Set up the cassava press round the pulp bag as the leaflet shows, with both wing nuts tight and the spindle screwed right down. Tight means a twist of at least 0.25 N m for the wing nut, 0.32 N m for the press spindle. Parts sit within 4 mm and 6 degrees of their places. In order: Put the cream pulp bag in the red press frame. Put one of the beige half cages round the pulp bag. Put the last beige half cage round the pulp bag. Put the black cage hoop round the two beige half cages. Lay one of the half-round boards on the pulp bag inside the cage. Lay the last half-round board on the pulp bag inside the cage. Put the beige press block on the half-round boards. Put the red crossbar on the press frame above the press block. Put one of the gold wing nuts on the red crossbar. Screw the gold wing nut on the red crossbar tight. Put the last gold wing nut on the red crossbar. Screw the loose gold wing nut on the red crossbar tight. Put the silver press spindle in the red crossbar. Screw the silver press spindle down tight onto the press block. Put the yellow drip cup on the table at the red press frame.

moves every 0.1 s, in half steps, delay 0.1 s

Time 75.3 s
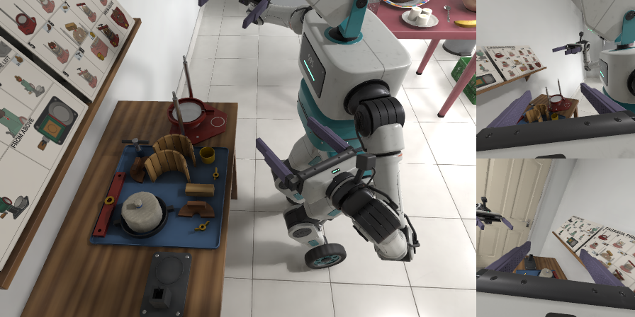C551 R489599458452507413414476545128e520650567 L525625372451507587587503549128e594683331

hold
B500500502
B499500508
B498500516
B498500524
B498500532
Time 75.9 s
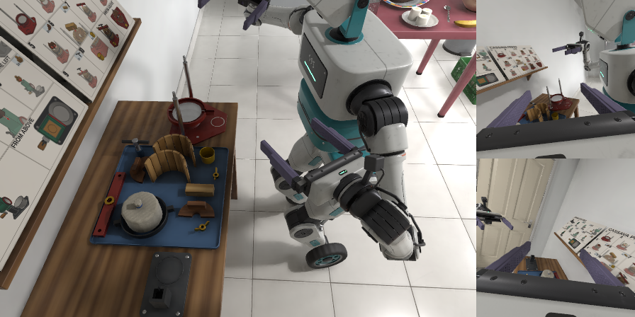C551 R489599455455507411413476542128e517650565 L528625370448507585586503552128e598683332

L501500498 B497500539
R501500498 B496500546
B495500552
B494500559
B494499564
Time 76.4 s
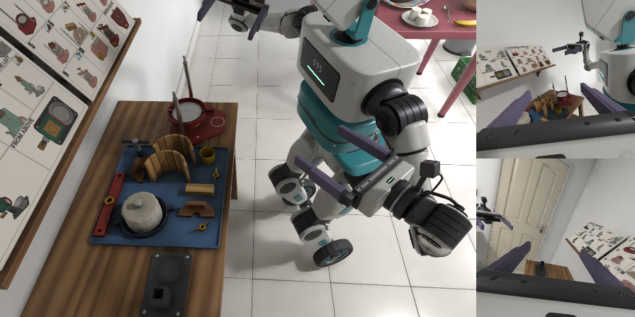C551 R492599438471507405407476527128e502650553 L545625362434507575575503566128e618683335

L502500501 B494499569
R500500500 B494499572
B493500576
B493500579
B493500581
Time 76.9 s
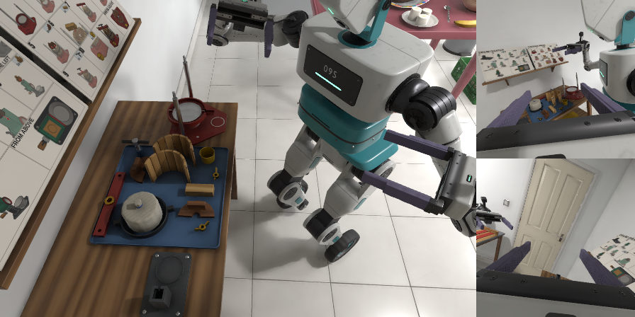C551 R502599413498507400403476500128e481650528 L574625354416507554555503584128e651684348

B493499582
R500500500 B493499582
B493499581
B493500580
L500500500 B493500578
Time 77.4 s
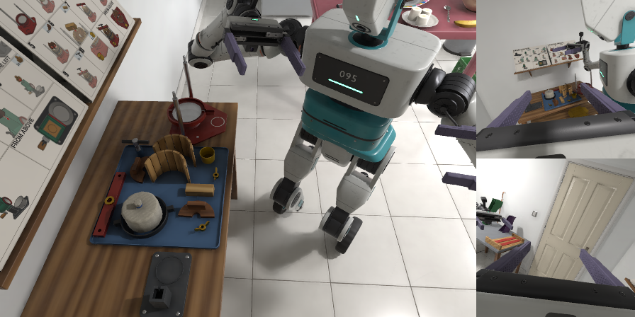C551 R521599390529507404407476470128e466650492 L608625356404507526526503596128e683684374

B493500576
B494499572
B494499567
B494500562
B495500557
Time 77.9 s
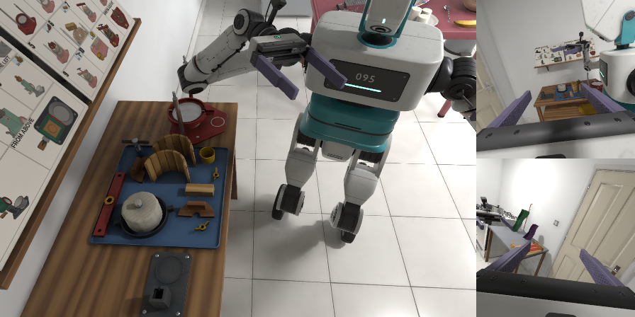C551 R543599375554507416419476446128e462650457 L636625366400507499499503600128e703684404

R500500500 B496500552
B496500545
L498500499 B496500537
B497500530
R497500501 L498500499 B498500522
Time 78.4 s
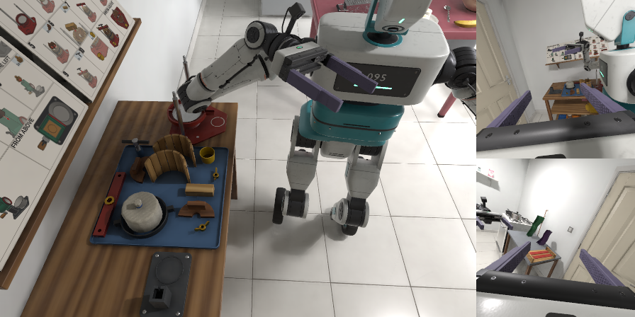C551 R560599369567507427430476433128e465650434 L652625376402507481481503598128e712684428

B499500514
R497500501 L498500499 B500500507
B506500502
B517500500
B530500500
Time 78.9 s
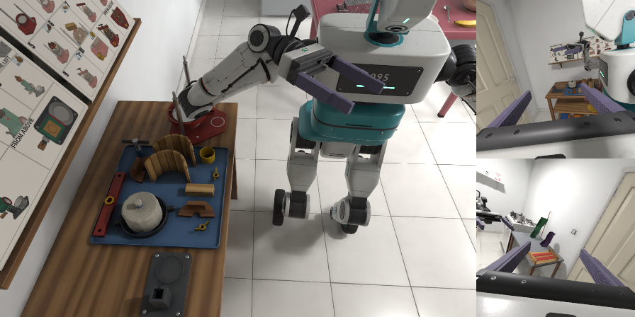C551 R562599367570507429432476431128e467650428 L655625377403507478478504597128e714684433

R500502494 B542500500
B552500500
B558500500
B561500500
B560500500
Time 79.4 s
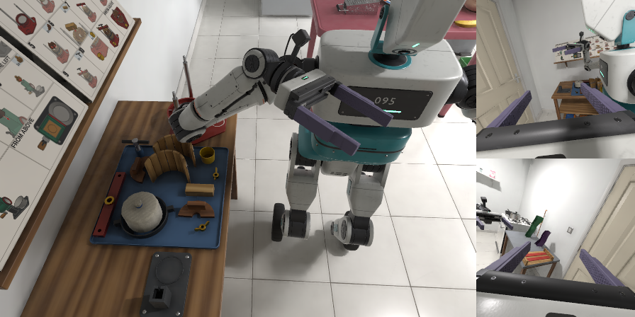C551 R559599340570507429432476431128e463650405 L651625351403507478478503597128e711683409

B555500500
B548500500
B538500500
B526500500
B512500500
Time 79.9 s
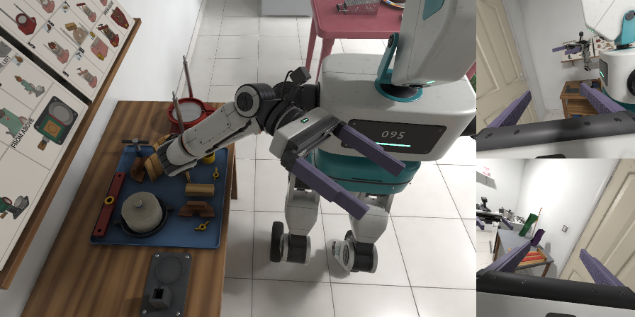C551 R555599314570507429432477430128e460650376 L647625324403507478478503598128e707683381

B503500498
B500500491
B501500482
B503500474
R498500499 L498500499 B505500466
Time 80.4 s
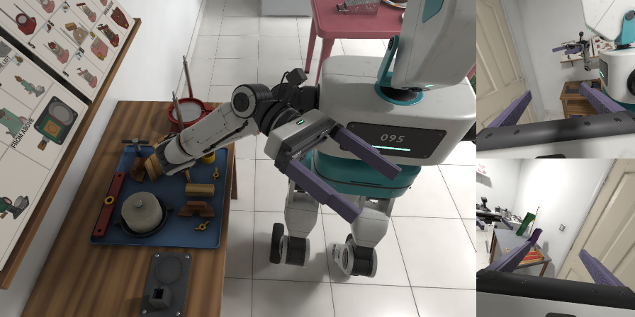C551 R551599314567507426429476433128e458650377 L644625320402507481482503598128e705683374

B506499459
B507499451
L498500499 B508500445
B509500439
R500500500 B509500434
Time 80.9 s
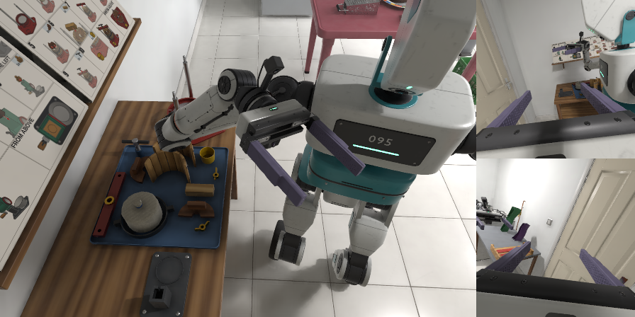C551 R535599319553507416419476447128e455650396 L627625309400507499500503600128e698683353

B509499429
B509499425
B510499422
L498500499 B511499420
L498500499500500500500 B511499419
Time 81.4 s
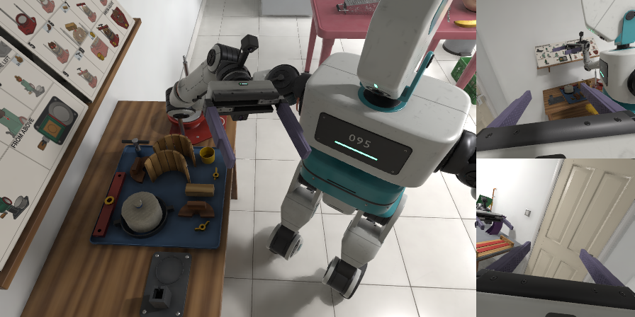C551 R511599333527507404407476472128e456650429 L597625297404507527528503596128e678683320

B510500418
R499500502 B510500419
B510499420
B510499422
B510499425
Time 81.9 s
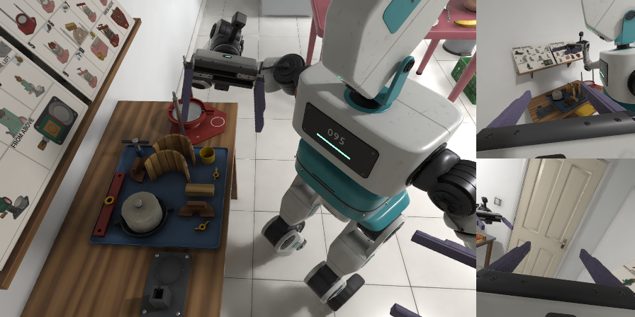C551 R491599355497507400403476502128e468651463 L562625295417507556556503583128e646683292

R503500499 B510499429
B509500434
B508500439
L503500499 B507500445
B506499452
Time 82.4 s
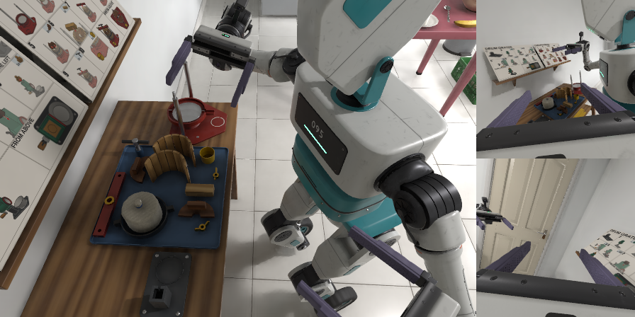C551 R480599377472507404406476526128e486651489 L533625301434507575575503566128e613683276

B505499459
B504500466
R501500498 B503500474
L503500499 B502500482
R501500498 L503500499 B502500491
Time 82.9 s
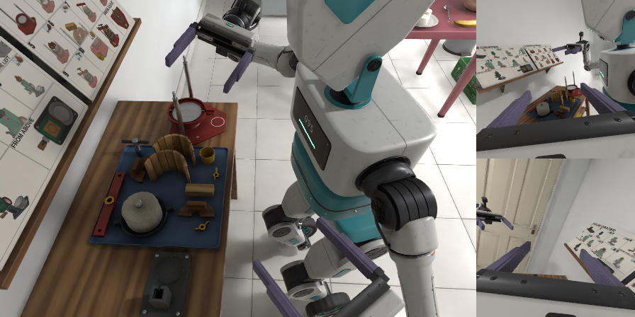C551 R477599390459507409411476538128e499651501 L520625307445507583583503555128e593683272

hold
hold
hold
hold
hold
R480512497503502499460
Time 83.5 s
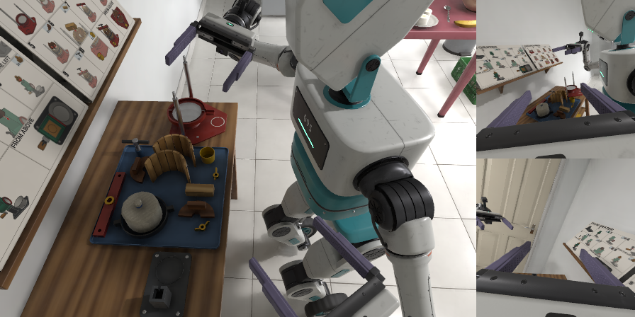C551 R477599390458507409411476539128e500650501 L519625308445507583584503555128e591683272

R456524494506506496460
R428540489509510492460
R410554485511514491460
R407570482515520486460
R412584479518524483468
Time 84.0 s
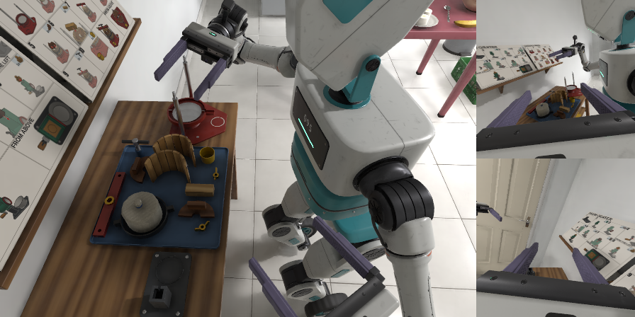C551 R463607388453515413413478544082e498652499 L519625308445507583584503555128e591683272

R427600480521526480500
R442612485523530476500
R444616490521530473500
R443614494521530473500
R441614493520528473500
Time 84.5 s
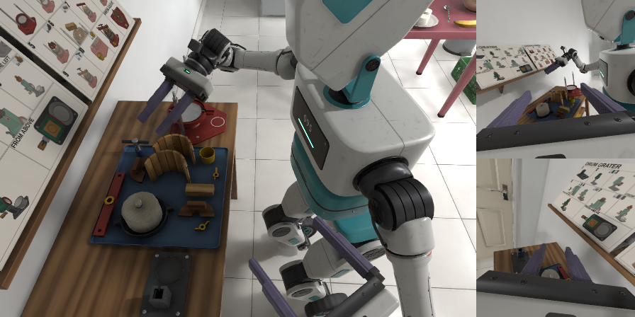C551 R443635384439541432422485561050e490654488 L519625308445507583584503555128e591683272

R442612491520528473500
R446614491518528472500
R453616491516528470500
R460618487515526467500
R468616483515526469500
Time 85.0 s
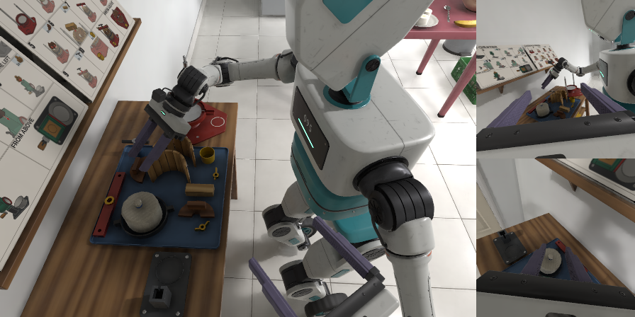C551 R428667381440567457437493577050e483659473 L519625308445507583584503555128e591683272

R477608482512524470500
R485592482509520473500
R492568487506516481500
R495544490502510488500
R498522493500504494500
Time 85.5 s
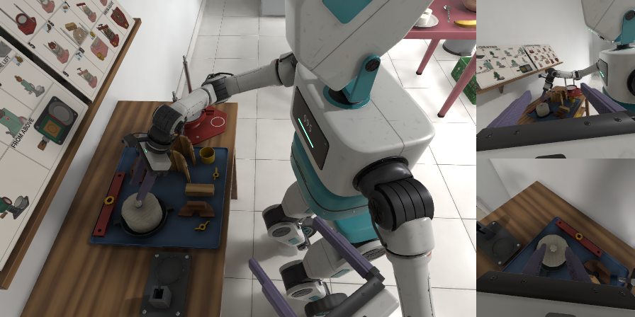C551 R422693377453585476453499588050e481663458 L519625308445507583584503555128e591683272

R501506498
hold
R500498500500500500500
hold
R500500500
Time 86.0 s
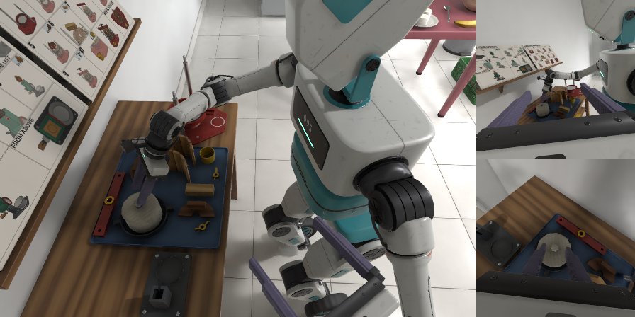C551 R422696376455586477455500589050e481664456 L519625308445507583584503555128e591683272

hold
hold
R496514499
R493528496
R490538492
R490540492
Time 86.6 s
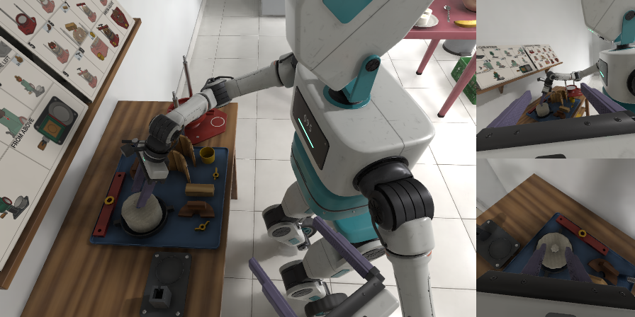C551 R421700376455586477455500589050e481665456 L519625308445507583584503555128e591683272

R491534495
R492524497
R496512499
hold
R500500500
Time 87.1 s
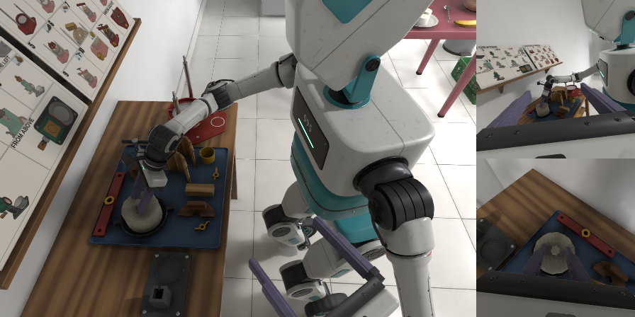C551 R419707374455586477454500589050e482667455 L519625308445507583584503555128e591683272

hold
R500500500500500500460
R500500500500500500460
R500500500500500500460
R500500500500500500460
R500500500500500500474
hold
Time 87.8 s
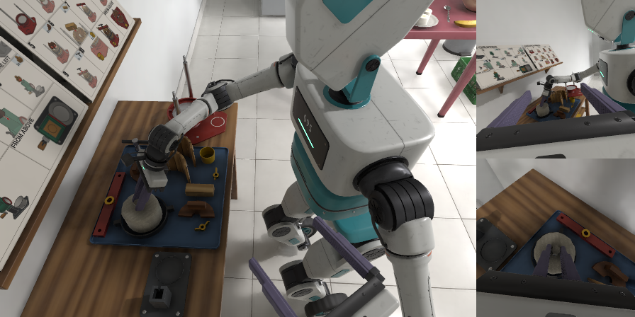C551 R419707374455586477454500589023e482667455 L519625308445507583584503555128e591683272

R499496502
R499478502
R500450506
R503414518499502502500
R510392539499504502500
R513390561499506502500
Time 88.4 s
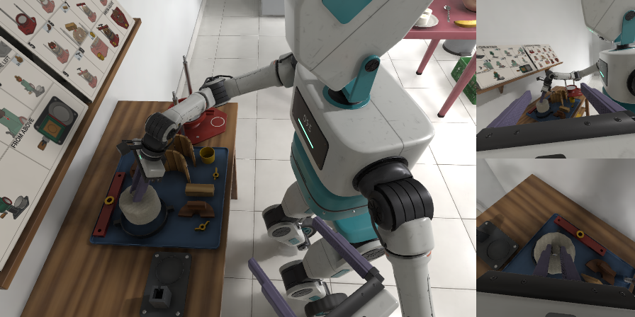C551 R419695378456587478455500590023e480663455 L519625308445507583584503555128e591683272

R515398577499506502500
R517408588499508502500
R520414593499508502500
R522420600499508502500e513458574
R521424602499510502500e521438589
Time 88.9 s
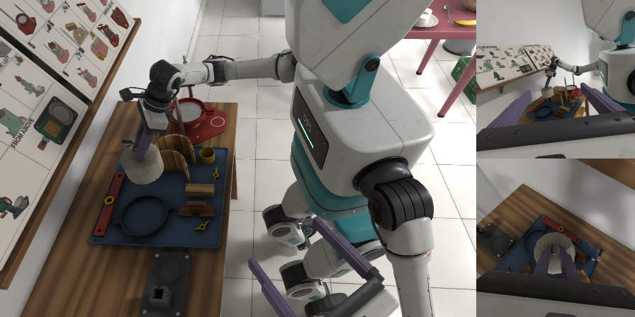C551 R424670400454587481461500592023e480653469 L519625308445507583584503555128e591683272

R522426604499510502500e530428592
R522426604500510500500e536440582
R522424604500510500500e544442578
R522426604501510503500e545446568
R524430607501510503500e552462566
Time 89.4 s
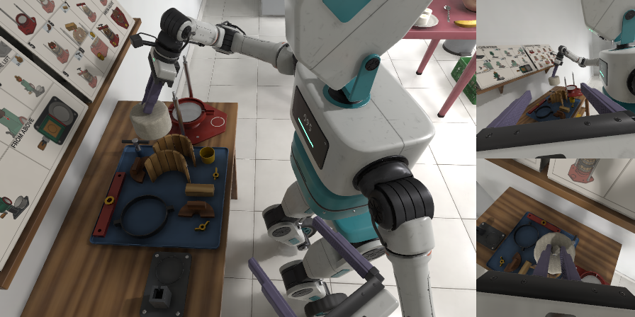C551 R430651428453587485470500595023e489637492 L519625308445507583584503555128e591683272

R523440609499510502500e560466562 Le500500500
R523454615499512502500e571474566
R527474621500512500500e575488561
R527488623500512500500e585498560
R526502618500512500500
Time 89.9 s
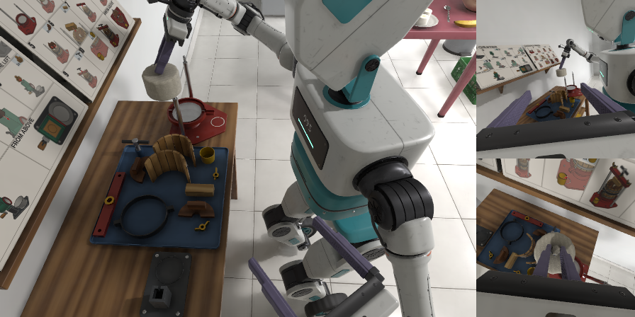C551 R437640459451587489479500598023e506630509 L519625308445507583584503555128e591683272

R525520603502510501500
R521540583502508501500
R515572558
R509600537500504500500
R506614525
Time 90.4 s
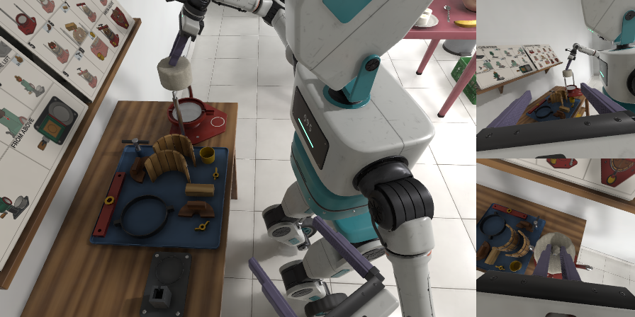C551 R442654482450586493486500599023e532629521 L519625308445507583584503555128e591683272

R506614519
R508606515501502498500
R506592513
R504568508
R503542503
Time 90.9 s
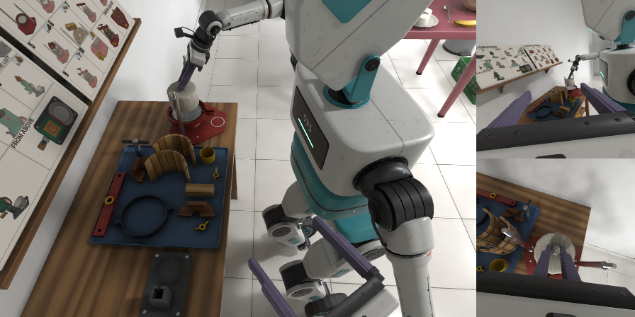C551 R443683487450586494488500599023e545624523 L519625308445507583584503555128e591683272

R502518501
hold
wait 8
R501494498
hold
hold
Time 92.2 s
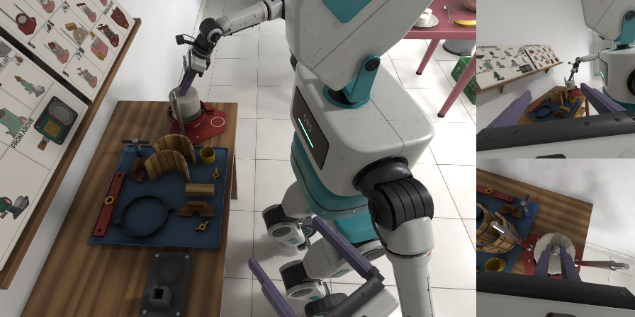C551 R443688487451587494488500599023e545624523 L519625308445507583584503555128e591683272

hold
R502500501499500502500
R503504499
R503512499499500502500
R503516499
R502516501
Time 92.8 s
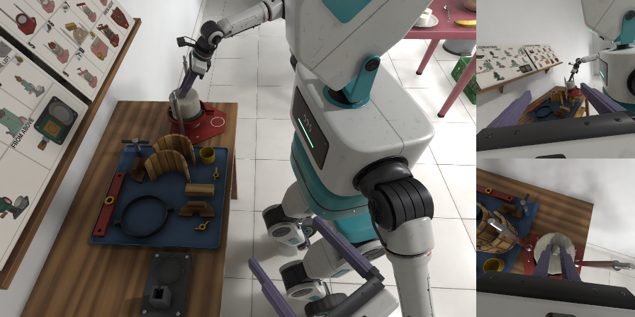C551 R443690487450586494488500599023e545624523 L519625308445507583584503555128e591683272

R502510501
R501502498
hold
hold
R501502498500500500519
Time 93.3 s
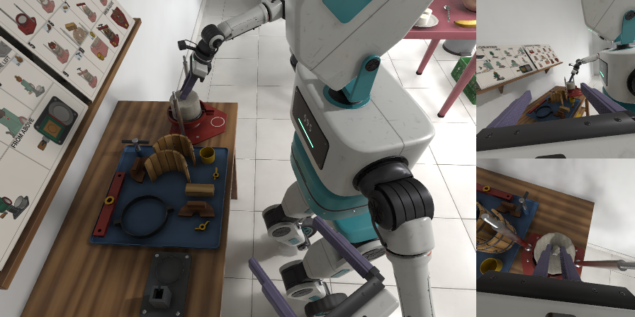C551 R443692487449586494488500599023e545624523 L519625308445507583584503555128e591683272

hold
hold
hold
hold
hold
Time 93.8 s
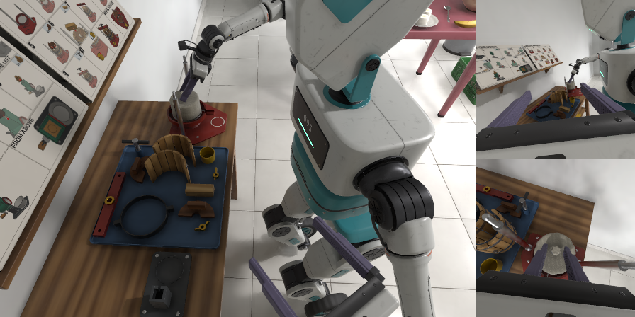C551 R443693487449586494488500599042e545624523 L519625308445507583584503555128e591683272

R502490501
R506468502
R509444492
R514426477501502498500
R519424456500506494500
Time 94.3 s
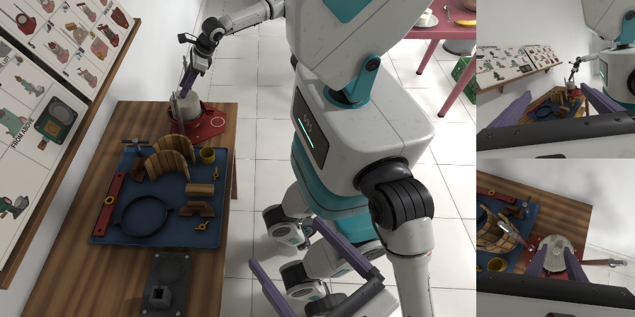C551 R445684486449586494488500599042e547623523 L519625308445507583584503555128e591683272

R528434434499508489500
R538458424502508488500
R544492424503508486500
R540526423501510485500
R533554418500510487500
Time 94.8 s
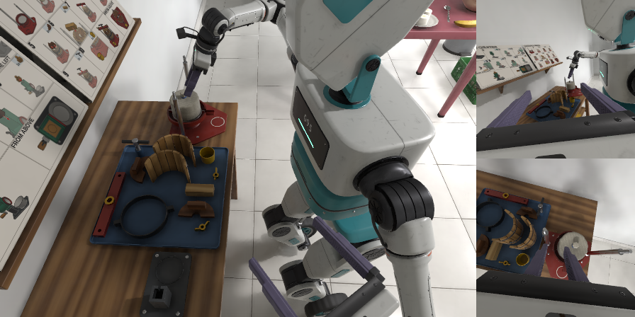C551 R454673467458591498496500600042e536627522 L519625308445507583584503555128e591683272

R513568416501508492500
R485570419501508498500e409544463
R458562431499508504500e419542458
R439544448499506510500
R442532466500504513500
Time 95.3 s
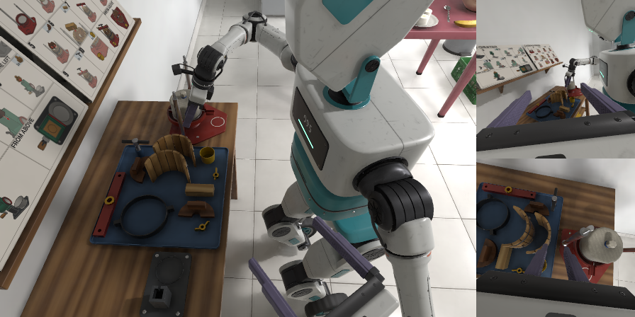C551 R451690447460592502504500600042e513638513 L519625308445507583584503555128e591684271

R454520479501502511500
R470510488
R487504496499500504500
hold
hold
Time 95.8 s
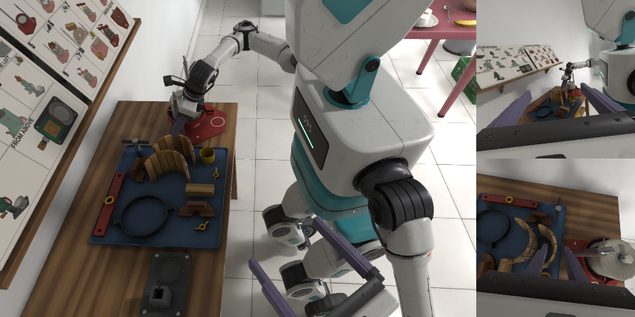C551 R442694443454589503506500600042e505644508 L519625308445507583584503555128e591684271

hold
hold
R497514501500500500488
R493530502
R491542501
R489544501
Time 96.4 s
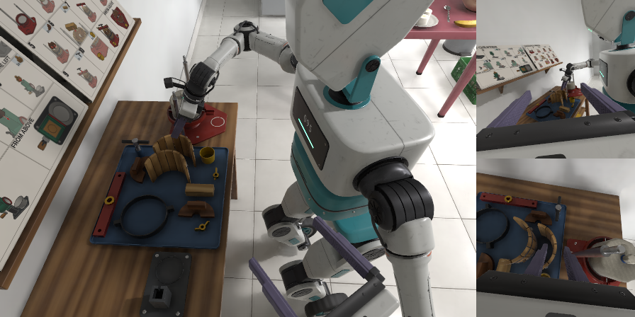C551 R441697443454589503506500600038e506645508 L519625308445507583584503555128e591684271

R491536501
R494528500
R496514501500500500500
hold
R500500500
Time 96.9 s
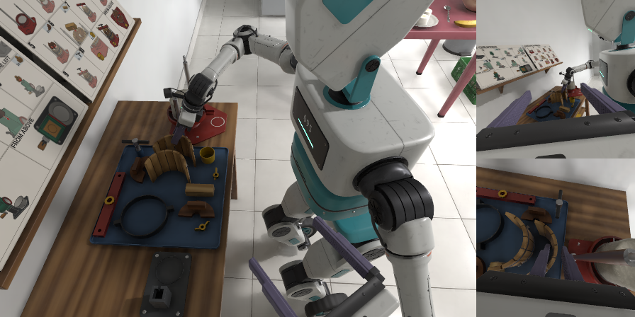C551 R439706443454589503506500600030e506647507 L519625308445507583584503555128e591684271

hold
R500500500500500500470
hold
hold
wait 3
R500496500
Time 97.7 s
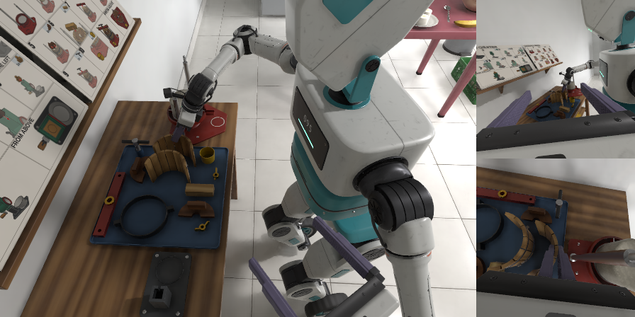C551 R439706443454589503506500600010e506647507 L519625308445507583584503555128e591684271

R500478500
R500452500
R500420500
R500396500
R500384500
